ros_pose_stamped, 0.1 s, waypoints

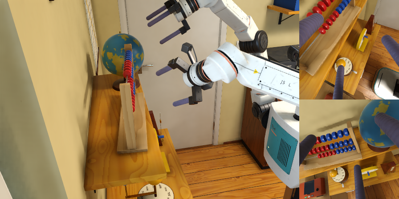R 650 -189 742, 88 -8 -47, 15 -89 44, 116. L 634 84 617, 39 -75 -54, -84 -53 12, 116. Camera 811 863 1002, -10 -87 -48, -99 15 -6
right_pose: {position: {x: 0.6503, y: -0.1894, z: 0.7418}, orientation: {x: 0.839, y: 0.181, z: 0.489, w: 0.156}}
right_gripper: {position: 0.1160}
left_pose: {position: {x: 0.6335, y: 0.0838, z: 0.6174}, orientation: {x: 0.782, y: -0.398, z: 0.391, w: 0.277}}
left_gripper: {position: 0.1157}

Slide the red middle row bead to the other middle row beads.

finished: true
